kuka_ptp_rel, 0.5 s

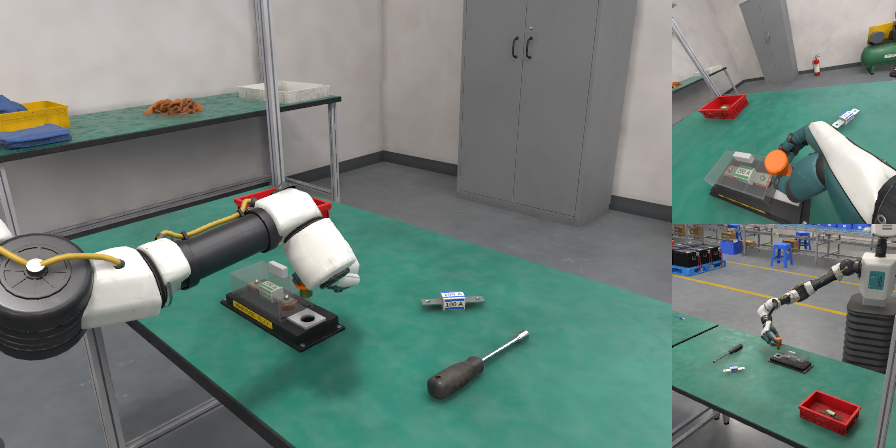R joints 15 56 75 101 -55 5, 515 -465 111, 19 74 -64, 97 -25 0, 19, tips 14 29 124, 24 60 125, 5 66 125, -10 43 56, -22 42 51. Torso joints 351. Base. Camera -160 -979 513, 78 52 -35, 54 -84 -4

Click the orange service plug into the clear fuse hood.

PTP_REL {A1 1.32, A2 -2.93, A3 -4.39, A4 -0.65, A5 -0.76, A6 -4.31}
GRIP(4.8)
